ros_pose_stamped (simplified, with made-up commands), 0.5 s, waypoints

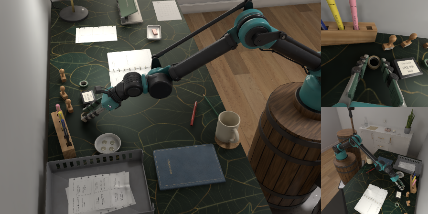R 783 788 24, 49 59 -64, 77 -64 0, 38. Camera -154 1241 1109, 51 -47 -72, -66 -75 3
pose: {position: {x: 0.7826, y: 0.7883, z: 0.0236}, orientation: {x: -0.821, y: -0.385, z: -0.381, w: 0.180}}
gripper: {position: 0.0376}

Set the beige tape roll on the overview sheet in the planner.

pose: {position: {x: 0.7836, y: 0.7851, z: 0.0722}, orientation: {x: -0.821, y: -0.385, z: -0.381, w: 0.180}}
gripper: {position: 0.0319}
